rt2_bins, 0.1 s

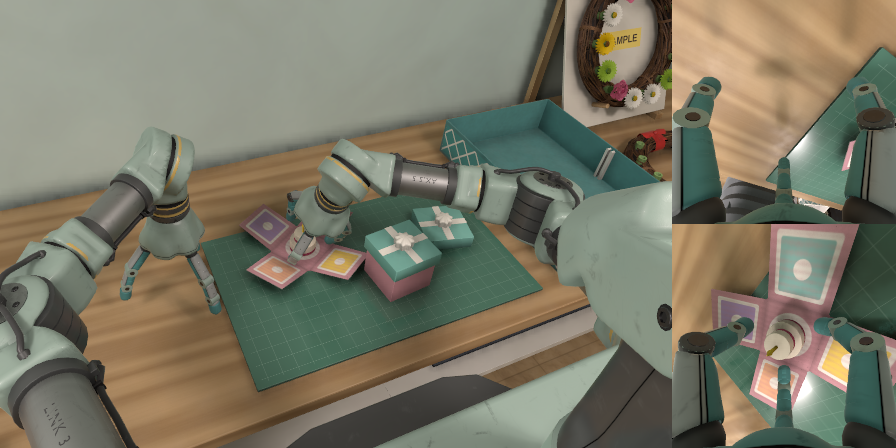R 641 -88 839, 41 11 -91, -88 -23 -42, 77, tips 0 -47 147, 40 23 147, -40 23 147. L 607 148 852, 0 3 -100, 86 -52 -2, 142, tips 0 82 147, 71 -41 147, -71 -41 147. Base. Camera -19 199 1540, 65 -34 -68, -41 -91 7

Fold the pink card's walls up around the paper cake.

0 130 125 131 122 131 135 41 128 121 128 134 131 128 122 131 128 128 128 128 128 128 128 0 128 128 128 128 128 128 128 128 128 128 128 128
